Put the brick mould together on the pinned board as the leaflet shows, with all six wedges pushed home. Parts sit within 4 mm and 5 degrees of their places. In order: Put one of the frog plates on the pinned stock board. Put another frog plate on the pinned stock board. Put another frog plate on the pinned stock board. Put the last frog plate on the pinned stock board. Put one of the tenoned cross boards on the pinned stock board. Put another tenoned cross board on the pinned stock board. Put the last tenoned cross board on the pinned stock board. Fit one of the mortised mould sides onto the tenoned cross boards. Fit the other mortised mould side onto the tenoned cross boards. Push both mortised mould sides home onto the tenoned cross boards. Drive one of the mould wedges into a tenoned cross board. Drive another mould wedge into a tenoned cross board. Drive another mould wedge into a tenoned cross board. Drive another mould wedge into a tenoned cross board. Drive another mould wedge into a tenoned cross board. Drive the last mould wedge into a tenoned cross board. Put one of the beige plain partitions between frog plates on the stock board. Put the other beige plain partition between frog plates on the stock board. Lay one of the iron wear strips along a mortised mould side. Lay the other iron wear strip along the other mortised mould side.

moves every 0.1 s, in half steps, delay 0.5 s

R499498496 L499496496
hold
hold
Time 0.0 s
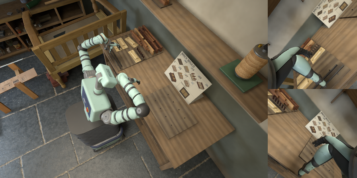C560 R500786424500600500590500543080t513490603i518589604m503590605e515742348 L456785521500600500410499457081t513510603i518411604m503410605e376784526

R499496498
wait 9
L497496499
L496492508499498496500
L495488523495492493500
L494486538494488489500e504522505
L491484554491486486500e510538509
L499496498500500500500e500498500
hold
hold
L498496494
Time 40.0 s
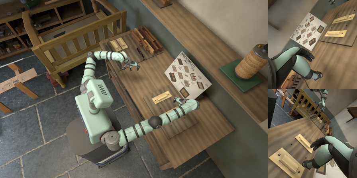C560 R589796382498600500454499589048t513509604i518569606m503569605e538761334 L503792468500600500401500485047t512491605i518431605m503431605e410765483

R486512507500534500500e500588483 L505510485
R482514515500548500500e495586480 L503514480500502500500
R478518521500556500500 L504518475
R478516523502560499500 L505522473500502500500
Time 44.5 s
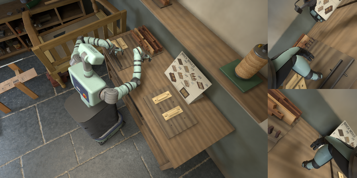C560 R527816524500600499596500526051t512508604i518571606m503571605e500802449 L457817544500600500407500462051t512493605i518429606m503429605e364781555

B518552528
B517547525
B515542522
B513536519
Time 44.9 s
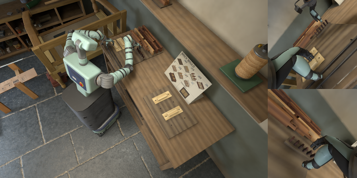C560 R502816564500600499593500536051t512508604i518571606m503571605e484802486 L431817576500600500412500453051t512493605i518429606m503429605e337781577

B511529516
B508523512
B506516509
B503509505
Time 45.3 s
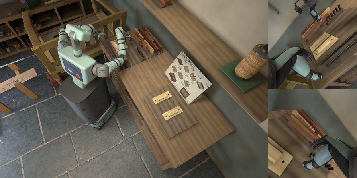C560 R481817591500600499590500543051t512508604i518571606m503571605e469802512 L409817598500600500416500446051t512493605i518429606m503429605e315781592

hold
hold
hold
hold
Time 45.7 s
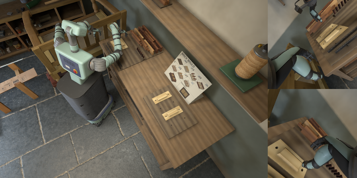C560 R470816605500600499588500547051t512508604i518571606m503571605e460803525 L397817609501600500418500443051t512493605i518429606m503429605e304781599

hold
R496520499
R494542496
R494552496
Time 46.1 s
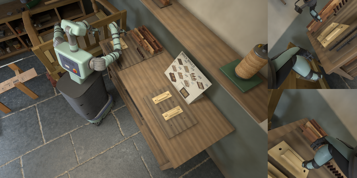C560 R469816605500600500588500547051t512508604i518571606m503571605e460802526 L396816608500600500418500443051t512493605i518429606m503429605e303781599

R494552496502500499500
R494542496
R495530498
R497516497
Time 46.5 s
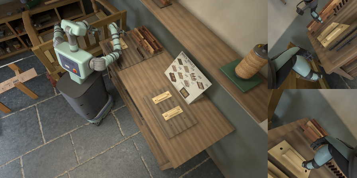C560 R468821605500600499588500547051t512508604i518571606m503571605e459804525 L396817609500600500418500443051t512493605i518429606m503429605e303782599

hold
hold
R501496497
hold
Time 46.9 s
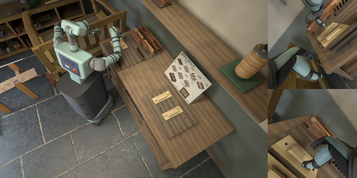C560 R467832605500600500588500547051t512508604i518571606m503571605e459808523 L396817609500600500418500443051t512493605i518429606m503429605e303782599

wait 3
R497514499
R496532501503498501500
R499534498
R501526497
R501514497500500500500
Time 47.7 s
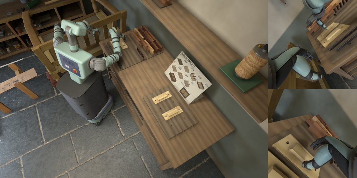C560 R467832605500600500588500547051t512508604i518571606m503571605e459809523 L396817609500600500418500443051t512493605i518429606m503429605e303782599

R499502496
hold
hold
Rt500503500i500498500m500497500
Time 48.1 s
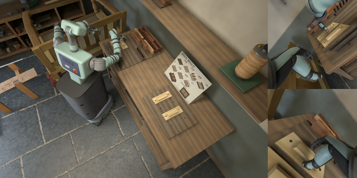C560 R467839606500600501588500548051t512508604i518571606m503571605e459811521 L396817609500600500418500443051t512493605i518429606m503429605e303782599

Rt500505500i500496500m500495500
Rt500505500
Rt500505500i499500500m500495500
Rt500504500i500502500m500495500
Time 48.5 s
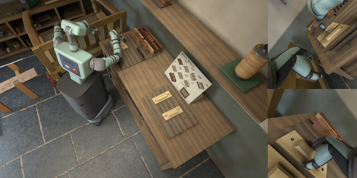C560 R466840606500600501588500548051t512508604i518571606m503571605e459811521 L396817609500600500418500443051t512493605i518429606m503429605e303782599

Rt500504500m500495500
Rt500504500m500495500
Rt500504500m500495500
Rt500500499m500499500
Rt500506499i500496499m500498499
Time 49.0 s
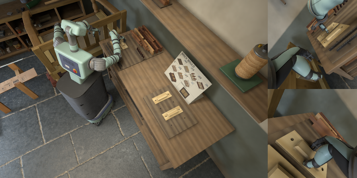C560 R466840606500600501588500548041t513513605i518569606m504565605e459811521 L396817609500600500418500443051t512493605i518429606m503429605e303782599

Rt501512497i499492499m500497498
Rt501517497i499490499m500495498
Rt501514497
Rt500514497i500493499m500490498
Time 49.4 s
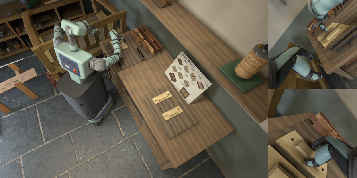C560 R466840606500600501588500548038t513515605i518570606m503561605e459811521 L396817609500600500418500443051t512493605i518429606m503429605e303782599

Rm500489498
Ri500493499
hold
R501492497e506490504 L505496496
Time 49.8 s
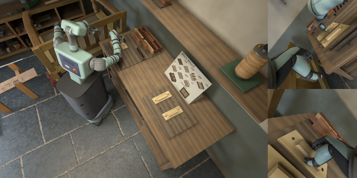C560 R466840606500600501588500548031t513519604i517564605m503563605e459811521 L396817609500600500418500443051t512493605i518429606m503429605e303782599

R501468497 L521496493500502500500
R501438496 L538498487
R498410494 L557496482500504500500
R501396491500494500500 L571496479
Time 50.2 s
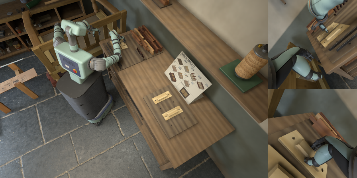C560 R466840606500600501588500548031t513519604i517563605m503562605e459811521 L396817609500600500418500443051t512493605i518429606m503429605e303782599

R507414472500476500500e527488493 L577496479502504499500
R515440446500456500500e552510461 L581498478502506499500
R521466433500446500500e562522440 L584498475500506500500
R522484431500442500500t499515497 L584496475500506500500
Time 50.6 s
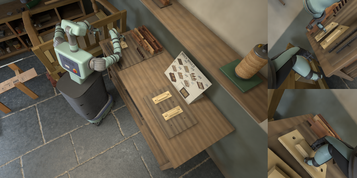C560 R467831606500600501588500548031t513519604i517563605m503562606e459808523 L402817608500600500417500444051t512493605i518429606m503429605e311783601

R520492429498442501500 L581496476502504499500
R520494429498442501500 L579496478501504497500
R520494429498440501500 L579500478501506497500
R520492431498440501500 L576508480
